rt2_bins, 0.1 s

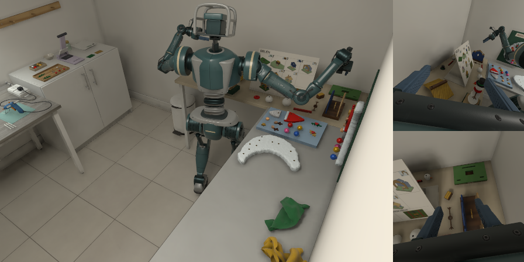R 233 -705 276, 62 -10 -78, -16 -99 0, 66. L 471 166 353, 7 -98 -18, -100 -7 -1, 110. Base. Camera -1478 -416 1148, 72 27 -64, 31 -95 -6

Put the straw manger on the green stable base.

0 128 128 128 128 128 128 103 128 128 128 128 128 128 0 142 120 136
